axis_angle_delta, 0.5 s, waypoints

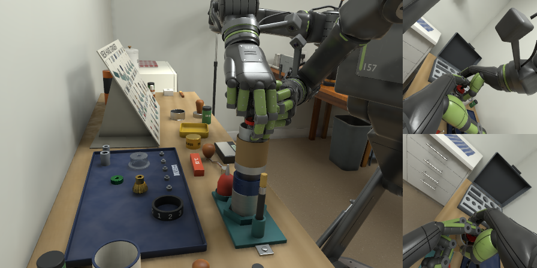R 521 22 178, 0 -1 -100, 37 93 0, 40, tips 15 20 124, 25 75 125, 7 75 125, -10 43 56, -22 42 51. L 504 -32 210, 97 -23 -9, -24 -97 -4, 96, tips 15 11 123, 24 -104 125, 10 -104 125, -10 -40 66, -21 -39 60. Base. Camera 859 405 350, -49 -80 -35, -86 51 3

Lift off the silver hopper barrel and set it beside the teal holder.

right position: -0.1 0.0 0.6; rotation: 0.95 -0.15 0.27 0.2; gripper: 2.5; thumb: 0.8 4.5 -2.0; index: -0.4 -2.5 -0.8; middle: -0.2 -2.4 -0.9; ring: 0.0 0.0 0.0; little: 0.0 0.0 0.0
left position: -0.1 0.0 -0.7; rotation: -0.76 0.65 -0.11 2.8; gripper: 8.1; thumb: 0.0 -1.2 0.1; index: 0.0 1.0 0.1; middle: -0.9 1.0 0.0; ring: 0.0 0.0 0.0; little: 0.0 0.0 0.0
base: 0.0 0.0 0.0
